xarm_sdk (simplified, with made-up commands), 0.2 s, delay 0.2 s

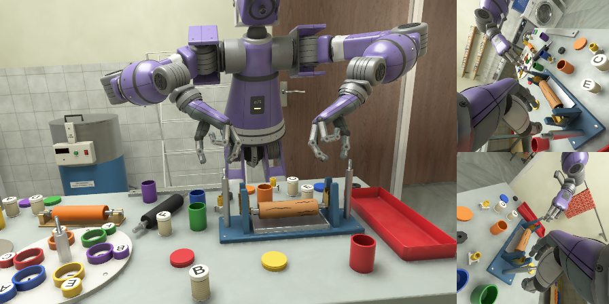R 500 -168 979, 36 -5 -93, 10 99 -2, 48, tips 15 16 124, 24 78 126, 6 78 125, -10 40 66. L 525 106 976, 44 2 -90, 0 100 2, 31, tips 15 -24 124, 24 -69 126, 7 -69 125, -10 -40 66. Base. Camera 1190 -167 1190, -96 4 -28, 6 100 -5
right.set_servo_cartesian([499.6, -167.9, 979.4, -179.0, 21.4, 174.6])
right.set_gripper_position(422)
right.move_thumb(15.0, 15.5, 124.4)
right.move_index(23.9, 78.2, 125.5)
right.move_middle(6.0, 78.3, 125.2)
right.move_ring(-9.9, 40.3, 66.0)
left.set_servo_cartesian([524.6, 105.5, 976.1, 178.9, 25.9, 179.7])
left.set_gripper_position(270)
left.move_thumb(14.6, -23.9, 124.4)
left.move_index(23.7, -69.4, 125.5)
left.move_middle(6.9, -69.4, 125.3)
left.move_ring(-9.8, -40.0, 66.2)
base.move(0.0, 0.0, 0.0)

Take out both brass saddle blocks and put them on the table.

right.set_servo_cartesian([523.9, -112.5, 982.9, -179.2, 25.9, 180.0])
right.set_gripper_position(423)
right.move_thumb(15.0, 15.2, 124.4)
right.move_index(24.0, 78.5, 125.5)
right.move_middle(6.4, 78.7, 125.1)
right.move_ring(-9.9, 40.4, 65.3)
left.set_servo_cartesian([525.4, 100.2, 945.5, 179.0, 26.1, 179.7])
left.set_gripper_position(272)
left.move_thumb(14.7, -23.7, 124.4)
left.move_ring(-9.8, -40.0, 66.3)
base.move(-0.1, -0.1, 0.0)
